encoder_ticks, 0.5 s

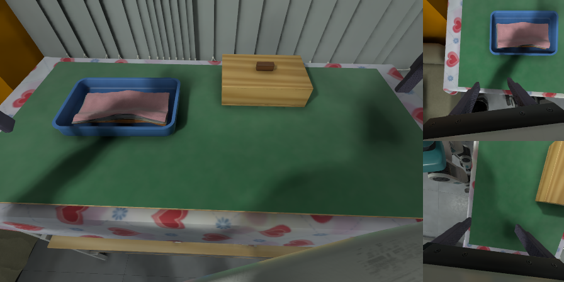R joints 120 90 -91 118 105 -115 -44, 307 -426 203, 0 0 -100, 97 -24 0, 126. L joints 87 63 -61 112 91 -107 44, 443 314 198, 19 -1 -98, -5 -100 0, 80. Torso joints 395. Base. Head -12 53. Camera 142 -16 457, 58 -13 -80, -22 -98 0
3413,3073,1010,3394,3240,740,1544,126,3036,2769,1358,3319,3078,826,2547,80,395,0,0,2048,1906,2654

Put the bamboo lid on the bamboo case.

done
